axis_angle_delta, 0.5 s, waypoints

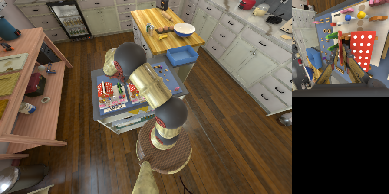R 519 -135 133, -24 -65 -72, 25 67 -70, 14. Base. Camera 30 151 836, 39 -31 -87, -62 -79 0

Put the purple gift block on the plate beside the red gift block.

position: 0.4 1.0 1.3; rotation: 0.94 -0.35 0.00 8.9
base: 0.0 0.0 0.0
